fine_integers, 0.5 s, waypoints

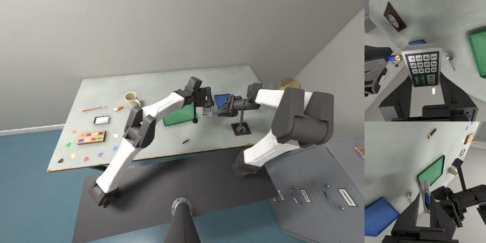R 358 -287 149, 46 63 -63, 14 65 75, 24. L 442 -253 131, 29 -77 -57, 47 63 -62, 65. Camera 19 -12 729, 49 -9 -87, -18 -98 0
35777,-28672,14883,4625,24926,10899,2445,44221,-25344,13062,4357,23889,-10870,6454

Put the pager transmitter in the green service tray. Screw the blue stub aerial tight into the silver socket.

36234,-28787,15130,-8409,21547,5824,2441,44320,-25291,13040,4370,23884,-11011,5455
